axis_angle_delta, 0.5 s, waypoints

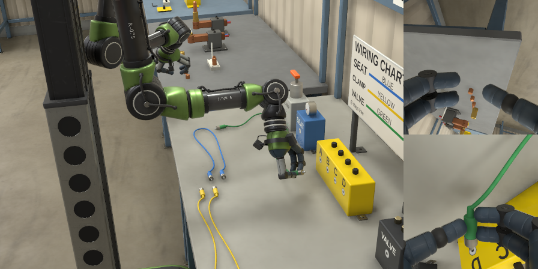R 489 -276 75, 40 -8 -91, 57 80 18, 7, tips 0 -12 128, 12 12 131, -12 11 130. L 236 484 133, 28 47 -83, -96 19 -22, 23, tips 0 21 129, 12 -19 130, -12 -19 130. Base. Camera 95 -1501 849, 10 89 -45, 99 -14 -5

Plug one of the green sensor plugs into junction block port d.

right position: 4.1 -8.0 -2.0; rotation: -0.48 0.57 0.66 40.4; gripper: 0.0; thumb: 0.0 1.2 -0.7; index: 0.0 -1.2 -0.7; middle: 0.0 -1.2 -0.6
left position: 0.0 0.1 0.0; thumb: 0.0 -0.1 -0.1; index: 0.0 -0.1 0.0; middle: 0.0 -0.1 0.0
base: 0.0 0.0 0.0
